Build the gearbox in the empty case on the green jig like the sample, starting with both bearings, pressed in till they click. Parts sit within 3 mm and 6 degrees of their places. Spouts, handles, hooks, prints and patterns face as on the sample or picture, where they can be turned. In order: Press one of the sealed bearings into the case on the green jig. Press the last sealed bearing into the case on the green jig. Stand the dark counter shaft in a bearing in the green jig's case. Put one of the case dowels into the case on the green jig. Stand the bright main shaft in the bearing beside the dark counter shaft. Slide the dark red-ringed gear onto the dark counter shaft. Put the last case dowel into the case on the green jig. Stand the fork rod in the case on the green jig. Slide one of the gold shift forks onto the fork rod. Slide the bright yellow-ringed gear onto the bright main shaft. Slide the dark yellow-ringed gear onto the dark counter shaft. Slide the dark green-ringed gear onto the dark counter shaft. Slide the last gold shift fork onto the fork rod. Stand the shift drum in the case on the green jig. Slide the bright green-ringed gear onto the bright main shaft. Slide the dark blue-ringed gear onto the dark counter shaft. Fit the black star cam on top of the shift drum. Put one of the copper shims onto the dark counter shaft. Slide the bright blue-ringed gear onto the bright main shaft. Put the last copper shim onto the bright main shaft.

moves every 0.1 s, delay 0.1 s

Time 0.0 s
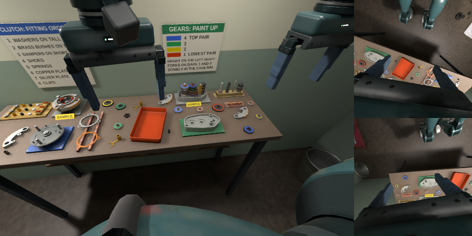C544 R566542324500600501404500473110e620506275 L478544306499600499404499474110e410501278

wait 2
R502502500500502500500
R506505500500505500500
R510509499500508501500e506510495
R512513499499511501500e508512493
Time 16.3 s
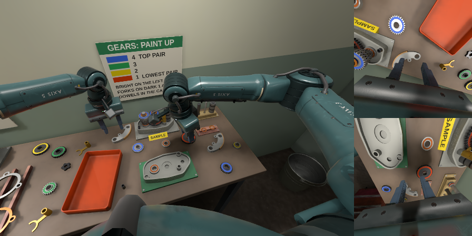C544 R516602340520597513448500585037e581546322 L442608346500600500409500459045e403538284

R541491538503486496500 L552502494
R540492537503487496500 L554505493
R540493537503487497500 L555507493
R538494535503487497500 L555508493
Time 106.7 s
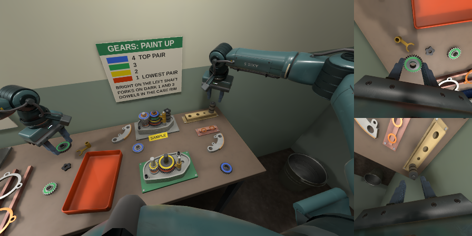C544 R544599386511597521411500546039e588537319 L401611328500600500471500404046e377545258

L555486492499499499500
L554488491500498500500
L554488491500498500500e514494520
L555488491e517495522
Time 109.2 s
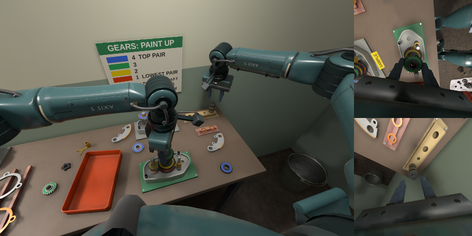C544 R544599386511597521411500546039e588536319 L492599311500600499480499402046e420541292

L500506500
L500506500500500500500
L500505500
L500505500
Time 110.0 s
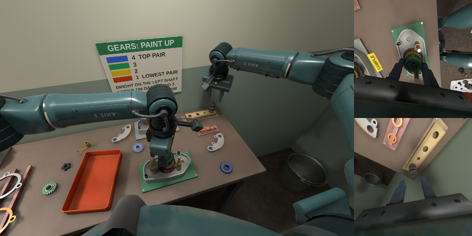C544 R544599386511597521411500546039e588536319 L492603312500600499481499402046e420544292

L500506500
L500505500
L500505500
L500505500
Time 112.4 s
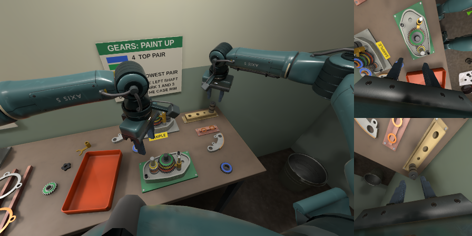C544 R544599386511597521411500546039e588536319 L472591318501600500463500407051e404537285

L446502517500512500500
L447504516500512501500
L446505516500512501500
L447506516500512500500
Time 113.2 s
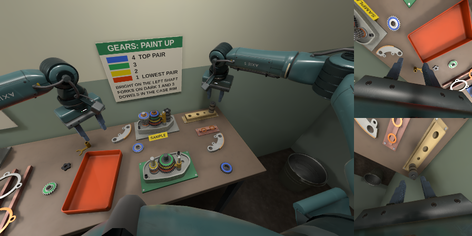C544 R544599386511597521411500546039e588536319 L427598332501600499433500425051e385541270

L462526512501511500500
L468533510501510500500
L480532506500508501500
L491525503500506501500
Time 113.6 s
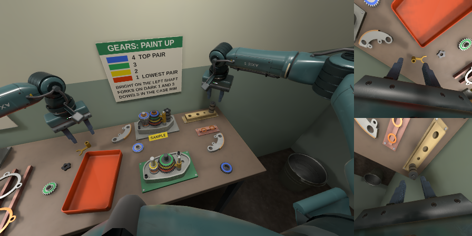C544 R544599386511597521411500546039e588536319 L414610336501600499423500436051e385546268

L498513501
L500505500500501500500
hold
hold
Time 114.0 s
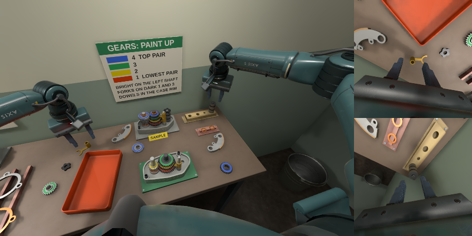C544 R544599386511597521411500546039e588536319 L413614337501600499421500438051e385548268

L500500501500500500476
L499501501
L499503501
L499504501
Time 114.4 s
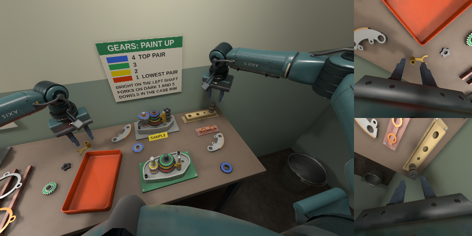C544 R544599386511597521411500546039e588536319 L413614337501600499421500438030e385548268

L500504501
L499504501501501500500
L499507501
L499510501500500501500
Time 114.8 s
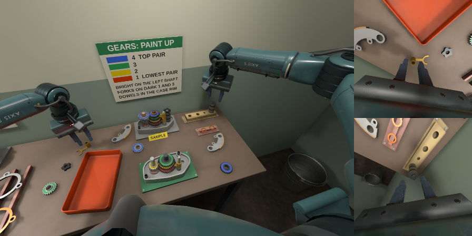C544 R544599386511597521411500546039e588536319 L413617338501600500421501439027e385549268

L500512501
L500512501500500500500
L500508500
hold
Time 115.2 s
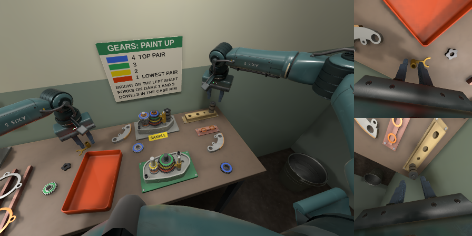C544 R544599386511597521411500546039e588536319 L413621338500600500421500439027e386551269

hold
hold
L500499500500500500473
hold
hold
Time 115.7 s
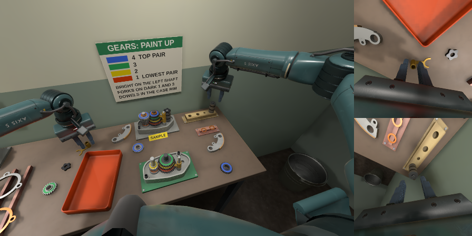C544 R544599386511597521411500546039e588536319 L413621338500600500421500439016e386551269

hold
hold
hold
L500496500500501500500
L500488500500502500500
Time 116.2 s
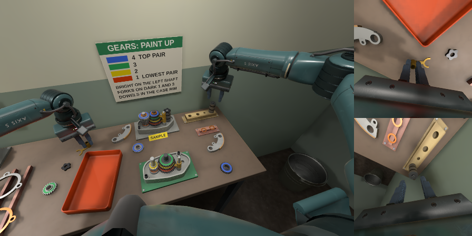C544 R544599386511597521411500546039e588536319 L413621338500600500421500439014e386551269

L503474499500506500500
L508460497500511500500
L516453495500514500500e497476500
L527455492500515500500
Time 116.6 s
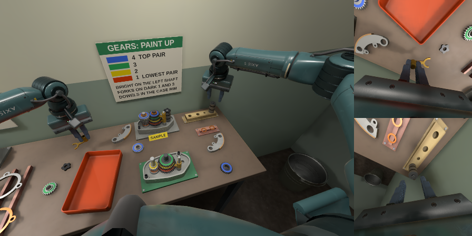C544 R544599386511597521411500546039e588536319 L416606337500600500413500451014e385543268

L537462489499515500500
L544472487499515500500
L548481485500516500500
L551488484500516500500
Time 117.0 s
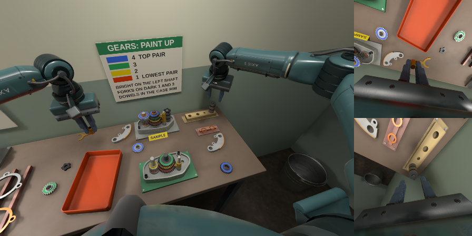C544 R544599386511597521411500546039e588536319 L431593332500600500405500469014e386538271

L552493484499515500500
L553497485499515499500
L552499485500515499500
L552500484500515500500
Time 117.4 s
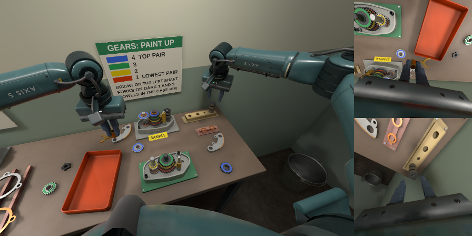C544 R544599386511597521411500546039e588536319 L457591324500600500400500495014e396537280

L552500484500515500500
L552500484500515500500
L551501484500515500500
L551501484500515499500
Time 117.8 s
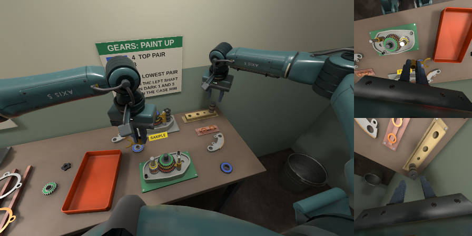C544 R544598386511597521411500546039e588536319 L479591317500600500402500518014e410537288

L548502485500514499500
L546503486500514500500
L540505488500512500500
L528507492500508500500
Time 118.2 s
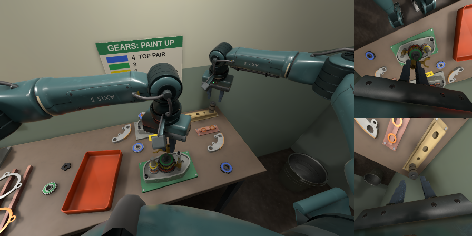C544 R544599386511597521411500546039e588536319 L498592310500600500407500538014e425538294

L515506495500505499500
L506502498
hold
hold
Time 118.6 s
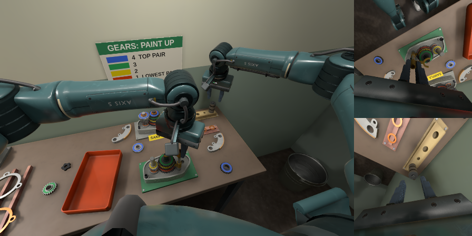C544 R544599386511597521411500546039e588536319 L503593309501600500409501542014e429539295

hold
R500501500 L499501500
R500503501 L499503500500500501500
R500505502 L499504500
R499506502 L499504500
R499506501 L499504500
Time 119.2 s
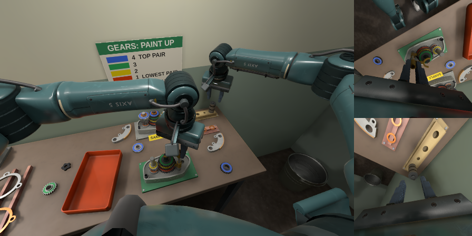C544 R544600387511597521411500547039e587537320 L502595309500600500409500542014e429539295

R500505501 L500505500
R500505501 L500505500
R500505500 L500504500
R500506500 L500504500
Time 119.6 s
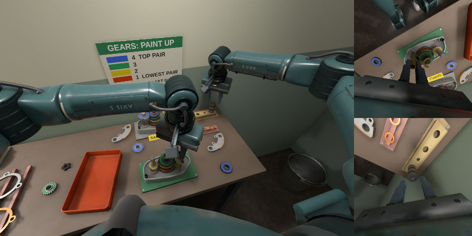C544 R544602387511597521411500546039e587538320 L502597309500600500409500542014e429540295

R500506500 L500504500
R500506500 L500504500
R500505500 L500504500
R500505500 L500505500
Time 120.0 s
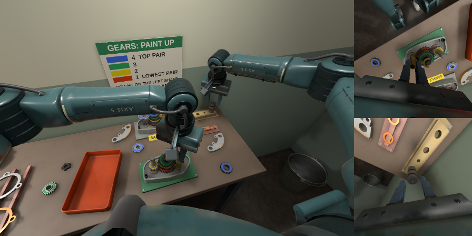C544 R544605387511597521411500547039e587539320 L502598309500600500409500542014e429541295

R500505500 L500505500
R500506500 L500504500
R500506500 L500504500
R500505500 L500504500
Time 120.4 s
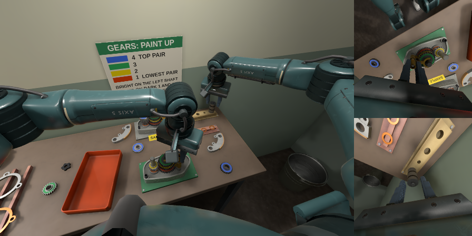C544 R544607387511597521411500546039e586540320 L502600309500600500409500542014e429542295

R500505500 L501504500
R500506499 L501504500
R500506499 L500504500
R500504500 L500504500
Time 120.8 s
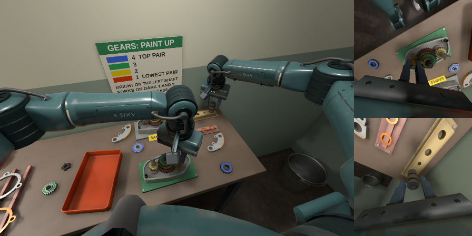C544 R544610387511597521411500546039e586541320 L502602309500600500409500542014e429543295

R500500500 L500500500
hold
hold
hold
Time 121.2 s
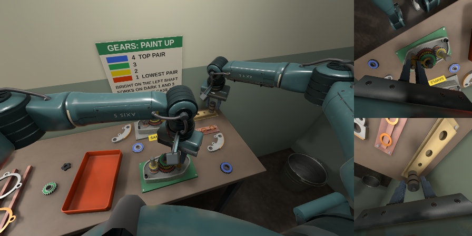C544 R544610387511597521411500546039e586541320 L502602309500600500409500542014e429543295

hold
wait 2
L500500499500499500500
L500501499500496499500
hold
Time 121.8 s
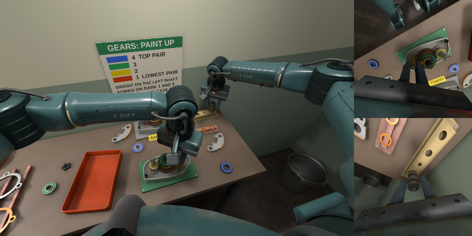C544 R544610387511597521411500546039e586541320 L502602309500600500409500541014e429543295

hold
L500500500500502500500
L500500500500506500500
L500500500500506500500
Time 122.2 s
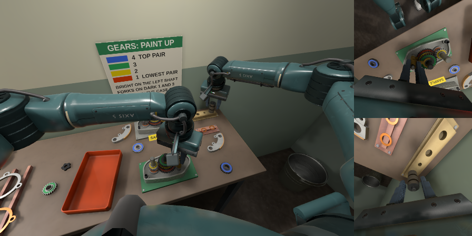C544 R544610387511597521411500546039e586541320 L502602309501600500409501543014e428543295

hold
L500500500500499501500
L500500500500496500500
L500501500
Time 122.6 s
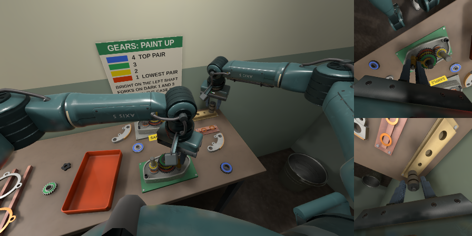C544 R544610387511597521411500546039e586541320 L502602309500600500409500542014e429543295

L500503500500499500500
L500504500
hold
hold
R500502501
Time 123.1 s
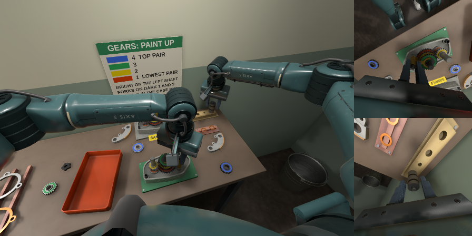C544 R544610387511597521411500546039e586541320 L503603309500600500409500541014e429543295

hold
R500501501
hold
hold
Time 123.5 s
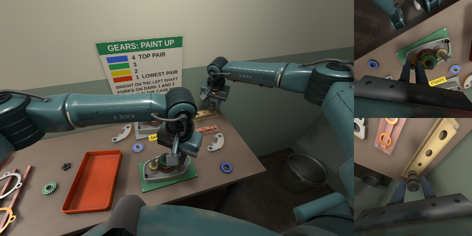C544 R544610387511597521411500546039e586542320 L503603309500600500409500542014e429543294

L500500500
hold
hold
R500500500
R500500500500500500461 L500500500500500500525
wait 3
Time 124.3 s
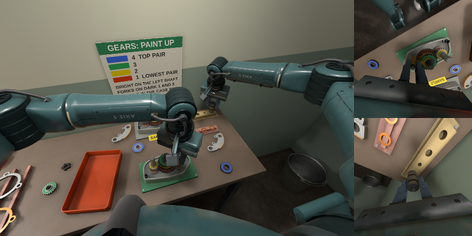C544 R544610387511597521411500546027e586542320 L503603309500600500409500542015e429543295

hold
hold
hold
hold
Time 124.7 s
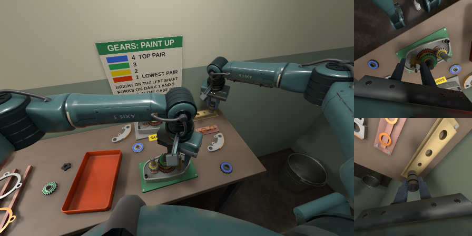C544 R544610387511597521411500546026e586542320 L503603309500600500409500542039e429543295

hold
R500494500 L500493500
R500487499 L499485500
R496483492 L494478499500499500500
R492485480 L486475497500497500500
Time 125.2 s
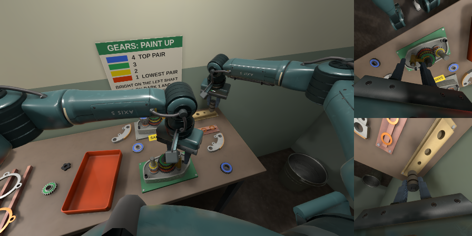C544 R544606386511597521411500546026e587540320 L501597309500600500409500541039e427540294

R486488466 L471480495500495500500
R482491454 L456489494500493500500
R479494449 L449497493500493500500
R478495448 L447502493500493500500
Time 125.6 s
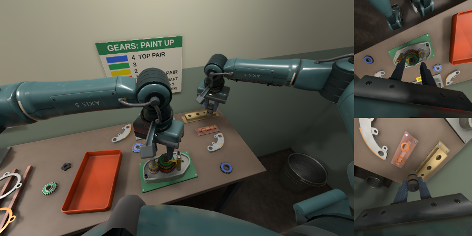C544 R536602368511597522411500546026e593538317 L485592307500600500405500532039e411538289

R479496448 L448506493499493500500
R478497447 L447508493499493500500
R476497447 L447509493500493500500
R475497448e488496507 L447509493500493501500
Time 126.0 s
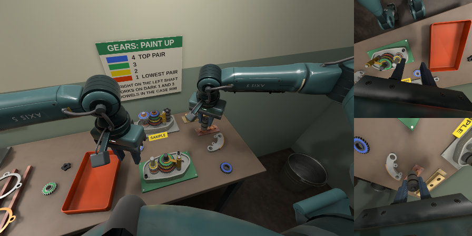C544 R526601346511597522411500546026e592537317 L462595304501600500403501522039e391540276

R474497449 L447510493500493501500
R471496451 L447510493500493500500
R468499457 L448509493499493500500
R467504465 L448509493499493501500
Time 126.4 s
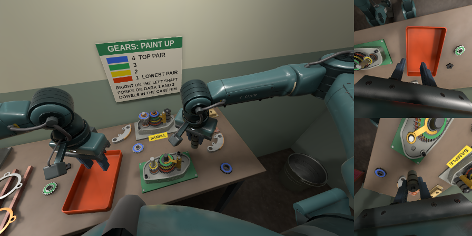C544 R514600325511597522411500546026e581537322 L439599301501600500401501512039e377542258

R475510476 L448511493500493501500
R487514489 L450512493500493500500
R495512496 L451513493500493500500
L454515494500493501500
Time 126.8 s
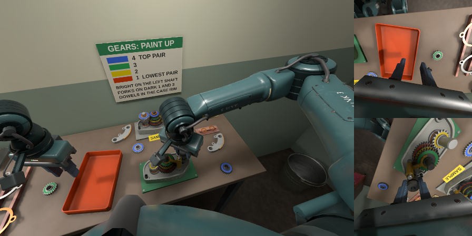C544 R506605318511597521412500547026e572541325 L417604298501600500400501501039e369543240

L458520494500493501500
L461525495500494501500
L474524497500496500500
L487520498500497500500
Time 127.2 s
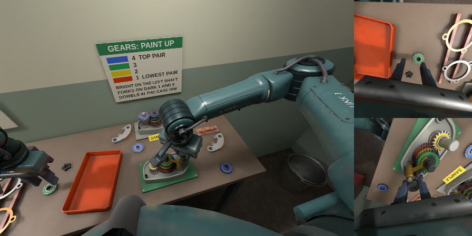C544 R506606318511597521411500546026e572541325 L402614296501600500400501492039e367545230

L496512499500498500500
L499504500
hold
L500500500
L500500500500500500510
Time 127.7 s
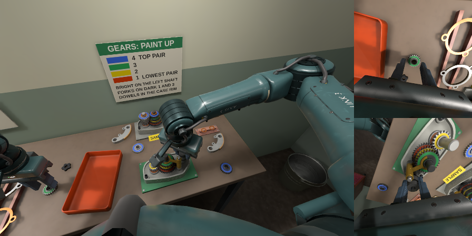C544 R506605318511597521411500546026e572541325 L400617296501600500400501491039e367546230

R500500500 L500502500
R499501500 L499503501
R499502500 L498504502
R500503500 L499505501
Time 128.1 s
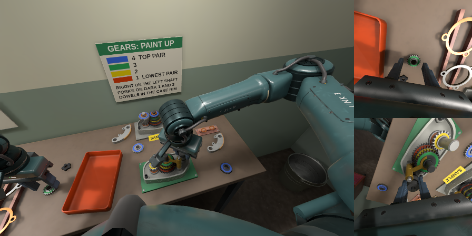C544 R506606319511597521411500547026e572541325 L400618296501600499400501491049e367546230

R500503500 L499505501500500501500
R500502500 L499504501
R500502500 L499505500
R500502499 L499505499
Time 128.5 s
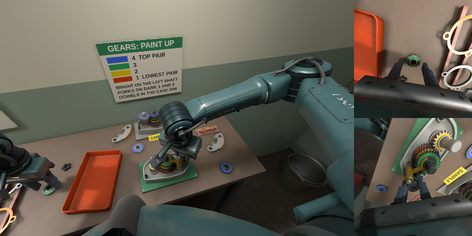C544 R506607319511597521411500546026e572542325 L400620296500600500400500491049e368547231

R500502499 L500505500
R500502500 L500505500
R500502500 L500505500
R500502500 L500505500e500499502
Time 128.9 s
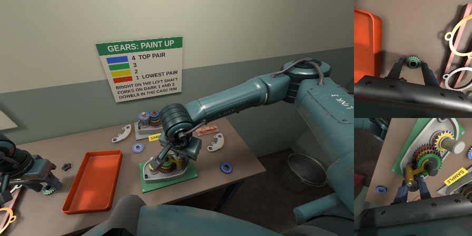C544 R506609318511597521411500546026e571542325 L400623296500600499400500490049e368547231

R500502500 Le500498502
R500502500
hold
L500500500
hold
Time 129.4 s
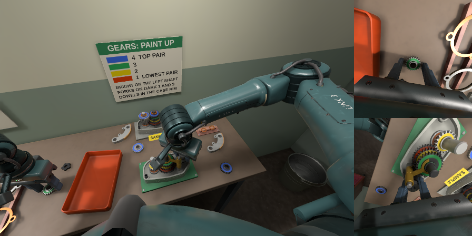C544 R506609319511597521411500546026e571543325 L400623296500600499400500491049e368547232

hold
R500501500499499500525 L500500500500500500460
L500500500500500500460
R500501500500500500500 L500500500500500500460
L500500500500500500460
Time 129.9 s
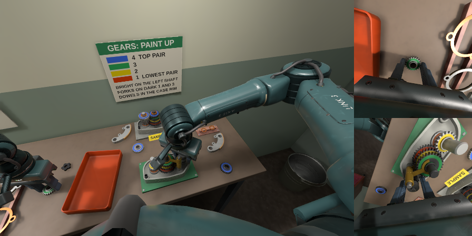C544 R506609319511597521411500546046e572543325 L400623296500600499400500490035e368547232

hold
hold
R500497500 L500496500500499500500
R500488500 L500488500500496500500
R501478500500501500500e501484501 L503478501500492500500
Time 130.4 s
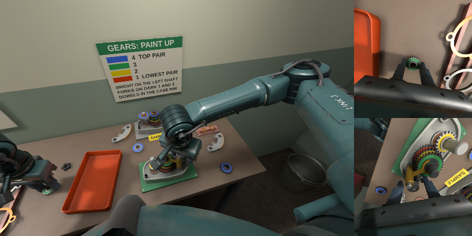C544 R506608318511597521411500546051e572542325 L400622296500600499401500489035e368546231

R503469499499502500500 L510467501500487500500
R510469499498504501500 L519462502500484500500
R523481498497507502500 L527465504500482500500
R535496497496510503500 L534471506500481499500e504490521
